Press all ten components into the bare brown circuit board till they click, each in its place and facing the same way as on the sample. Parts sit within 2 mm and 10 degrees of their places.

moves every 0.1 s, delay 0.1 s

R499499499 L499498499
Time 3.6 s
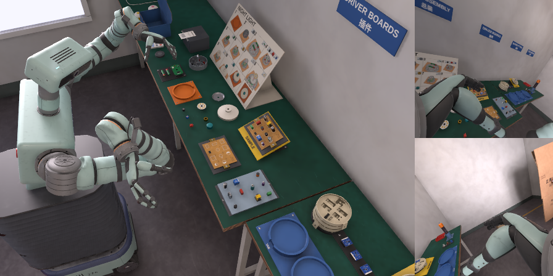C550 R469680362589538475471505404081t513490603i518589604m503590605e457730418 L456681495519544412402499478081t513510603i518411604m503411605e388712569

R498496499 L498496499e498496500
R497490499e495495500 L497490499e491485502
R496483498500500499500e491490499 L496482498500500499500e487474501
R496478498e487487499 L496476498e486469500
R497474498501500499500e486483499 L497473499501500499500e487467498
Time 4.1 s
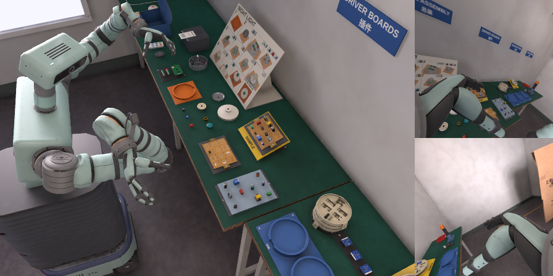C550 R468675362589537475471505404081t513490603i518589604m503590605e456726418 L455675495519544412402500479081t513510603i518411604m503411605e384705569

R498472499e487480499 L498472499e489467496
R499476499e486484499 L500476499e491472496
R500478499e486486499 L500478500e492474496
R500479499e486485498 L500478500e493475496
R500479500e487486498 L500479499e494476496
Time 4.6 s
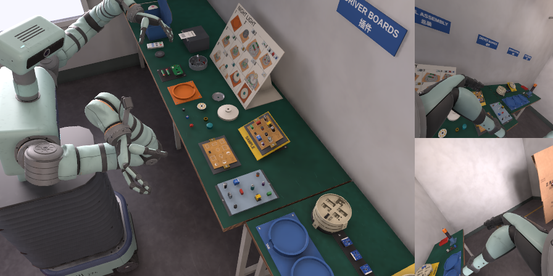C550 R468661362589537475471506405081t513490603i518589604m503590605e449714417 L454661495519545413402500479081t513510603i518411604m503411605e377687568

R500479500e488486498 L500479499e495477496
R499480499e488485498 L500480500e495478496
R500481499e488486498 L500480500e495479496
R500480499e488485498 L500480499e495478496
R500480500e488484498 L500481499e495478496
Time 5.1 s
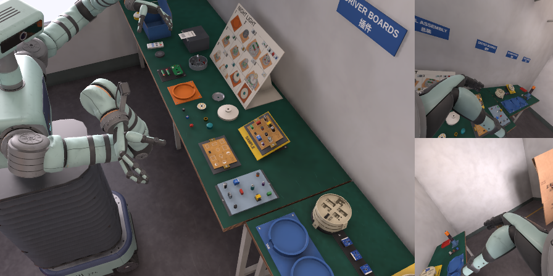C550 R468651362589537475471506405081t513490603i518589604m503590605e442705416 L455650495519545413402500479081t513510603i518411604m503411605e374674566

R500480500500500501500e489484498 L500480500e496478496
R500481499e489484498 L500481500e497479496
R501484499e488487498 L501485500500499501500e496480496
R501490500e490493498 L501491500e497485497
R501496500e495499499 Le499494499
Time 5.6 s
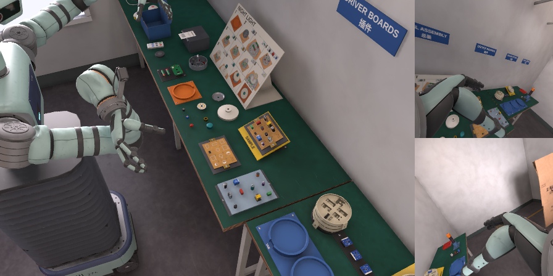C550 R469641362589538475471506405081t513490603i518589604m503590605e436696415 L455641495519545413402500478081t513510603i518411604m503411605e371661564

Re499501500 L500499499
hold
hold
R498498499500500500500 L498497499
hold
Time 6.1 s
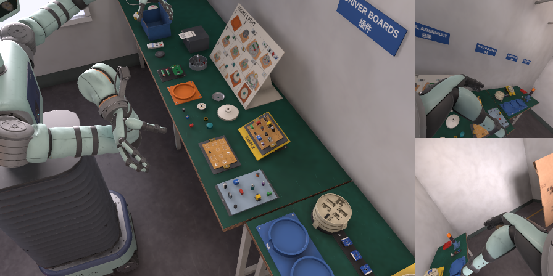C550 R470641362589538475471506405081t513490603i518589604m503590605e435695414 L456642496519545413402499478081t513510603i518411604m503411605e370660564

B506499500
B517497500
B528495500
B538493499
R506501499 B547491499
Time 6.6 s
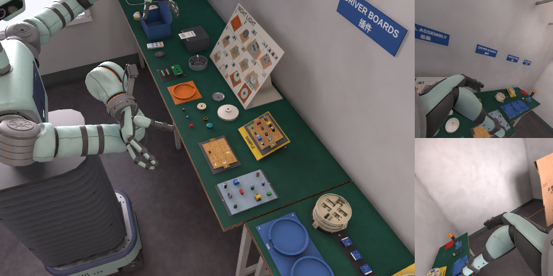C550 R477641364589538475471506405081t513490603i518589604m503590605e442696415 L463641497520545413402500478081t513510603i518411604m503411605e377660565

B553490499
B556490500
B557490500
B556490499
B552491499
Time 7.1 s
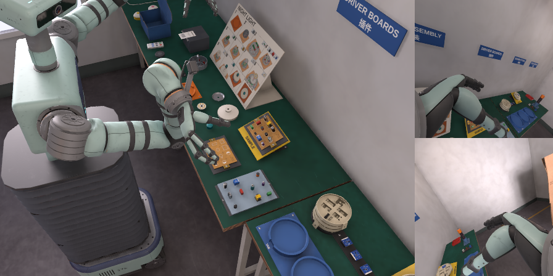C550 R508641367589538475470505405081t513490603i518589604m503590605e471695419 L495642501519545413402499478081t513510603i518411604m503411605e406660569

B546492499
B537493500
B527495500
B516497500
hold
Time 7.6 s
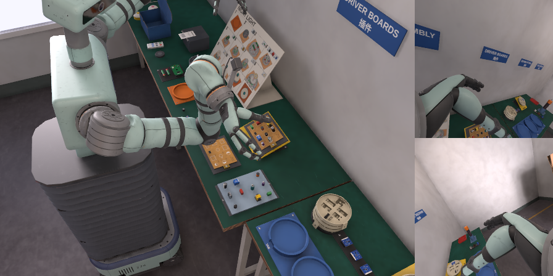C550 R530642370589538474470505405081t513490603i518589604m503590605e494695422 L517642504519545413402499479081t513510603i518411604m503411605e429660572

hold
hold
hold
hold
hold
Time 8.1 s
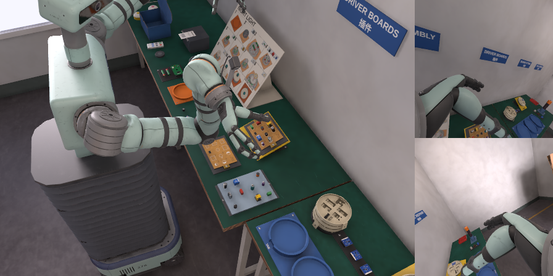C550 R528641370589538474470506405081t513490603i518589604m503590605e495695422 L515641504519545413402500479081t513510603i518411604m503411605e431660572

hold
hold
hold
hold
hold
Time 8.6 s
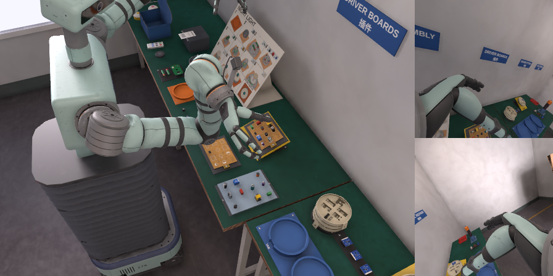C550 R529641370589538474470505405081t513490603i518589604m503590605e495695423 L516641504519545413402499479081t513510603i518411604m503411605e431660572

Ri499500500m500489500
Ri497500500m500467492
Ri496500500m501452473
Ri496500500m502459461
Rm502478465
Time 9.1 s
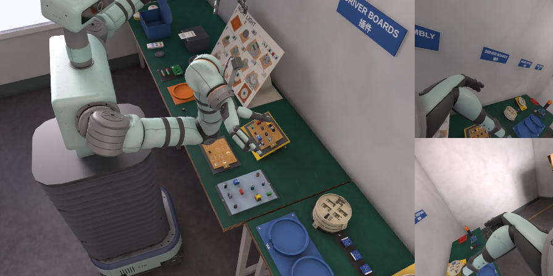C550 R529641370589538474470505405067t513490603i515589604m504549591e495695423 L516642504519545413402499479081t513510603i518411604m503411605e431660572

hold
hold
hold
R500498500499499500500m500500499
R503495503493496501500
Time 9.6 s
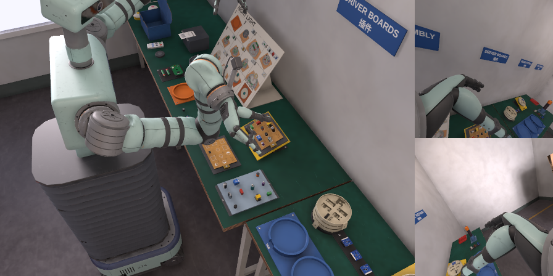C550 R529641370589538474470505405060t513490603i513588604m505537563e495695422 L516641504519545413402499479081t513510603i518411604m503411605e431660572

R511489510481489503500e500516481
R520486524465480507500e499526464
R529492545449471512500e495535450
R533511568435464519500e488540437
R530546589425458526500e478540427
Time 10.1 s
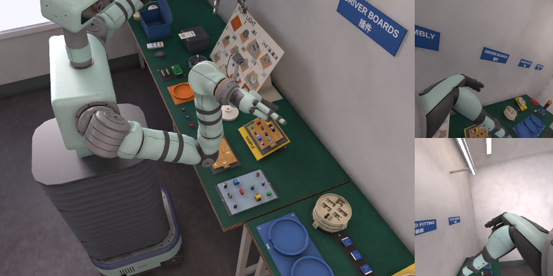C550 R540638386591538482507444417060t513489603i513588604m505537562e495706408 L516642504519545413402499479081t513510603i518411604m503411605e431660572

R518590597421453532500e467536421
R496632590422450536500e460529420
R467655567430448537500e456518424
R443654539444451537500e457508434
R433630515459458534500e464499448
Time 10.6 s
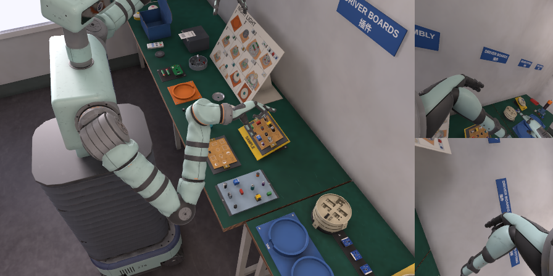C550 R537701430571567481563450560060t513489603i513588604m505537562e477723369 L516641504519545413402499479081t513510603i518411604m503411605e431660572

R439592501473469527500
R461550497486482517500
R484519499495493509500
R496504500
hold
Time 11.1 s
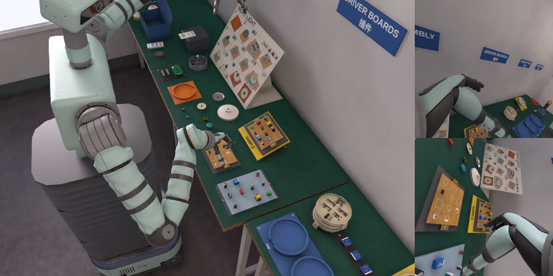C550 R516735431554582479542496590060t513489603i513588604m505537562e465722352 L516641503519545413402499479081t513510603i518411604m503411605e431660572

hold
hold
hold
R498497500
hold
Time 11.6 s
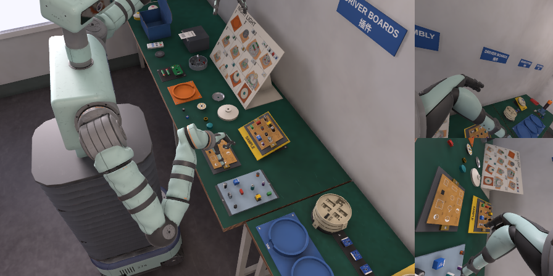C550 R516735431553582479542496590060t513489603i513588604m505537562e465722352 L516641503519545413402499479081t513510603i518411604m503411605e431660572

R499498499
hold
hold
R499498500500499500500i500499500
R502499498500497499500t500506501i500494501
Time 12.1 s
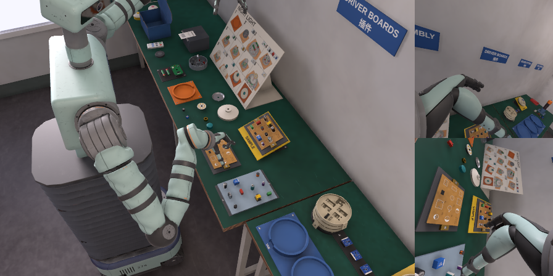C550 R516735431553582479542496591060t513489603i513588604m505537562e465722352 L516641503519545413402499479081t513510603i518411604m503411605e431660572

R508499493500493499500t500511501i500489501
R519499483500485500500t500512501i500490500
R531500474500478501500t500513500
R538500469500472501500t500512500i500493499
R542498467501469501500t500512500i500490500
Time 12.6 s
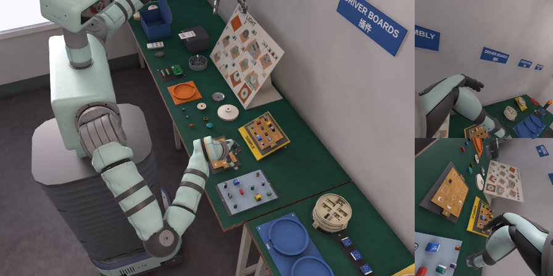C550 R526736424557582494516497599039t513504605i513574606m505537562e467708339 L516641503519545413402499479081t513510603i518411604m503411605e431660572

R543496466501473500500t500512500i500489500 L499499500
R543495467501477499500t500510500i500489500e511487503
R536499472501478499500t500509500i500489500e508519513
R527506479501479499500t500508500i500494500e512524519
R519514486500485499500t500503500i500495500
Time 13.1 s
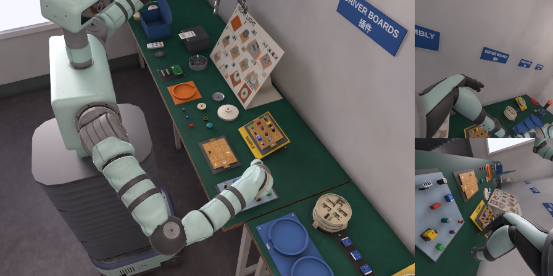C550 R548736407553582521469495595016t513519605i513558606m505537562e474690334 L516642503519545413402499478081t513510603i518411604m503411605e431660572

R508523493500493500500t500503500
R501524498500498500500t500505499i500492498
R498520500t500501500i500499500
R498512501t500501500
R499505501
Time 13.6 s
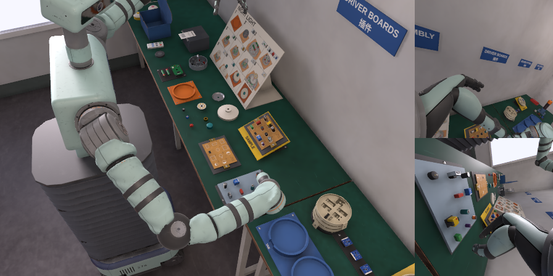C550 R552748405550582527459495591008t513524604i513553605m505537562e477699341 L516641503519545413402499479081t513510603i518411604m503411605e431660572

hold
hold
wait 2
R498506500
R498514499
R498518499
